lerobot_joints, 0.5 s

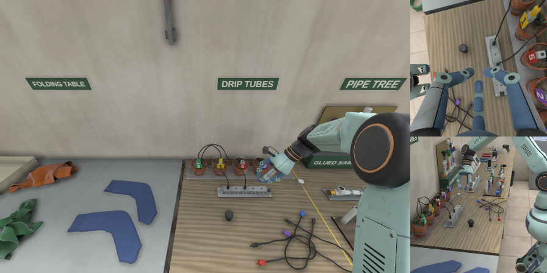R joints 19 27 93 35 69 4, 490 -37 1029, 1 53 -85, 75 -56 -34, 21, tips 0 -18 147, 16 9 147, -16 9 147. Torso joints 282. Base. Camera 60 210 1550, 82 0 -58, 0 -100 0
{"j1.pos": 19.0, "j2.pos": 26.6, "j3.pos": 93.2, "j4.pos": 35.4, "j5.pos": 68.6, "j6.pos": 4.4, "grip.pos": 14, "thumb_x.pos": 0.0, "thumb_y.pos": -18.1, "thumb_z.pos": 146.8, "index_x.pos": 15.6, "index_y.pos": 9.5, "index_z.pos": 147.0, "middle_x.pos": -15.8, "middle_y.pos": 9.4, "middle_z.pos": 146.9, "t1.pos": 282.4, "forward.pos": 0.0, "left.pos": 0.0, "turn_left.pos": 0.0}

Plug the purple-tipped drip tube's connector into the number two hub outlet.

{"j1.pos": 28.5, "j2.pos": 28.7, "j3.pos": 99.9, "j4.pos": 42.1, "j5.pos": 67.4, "j6.pos": 9.4, "grip.pos": 14, "thumb_x.pos": 0.0, "thumb_y.pos": -18.5, "thumb_z.pos": 146.8, "index_x.pos": 15.3, "index_y.pos": 9.4, "index_z.pos": 147.0, "middle_x.pos": -16.2, "middle_y.pos": 9.9, "middle_z.pos": 147.0, "t1.pos": 282.3, "forward.pos": 0.1, "left.pos": 0.0, "turn_left.pos": 0.0}
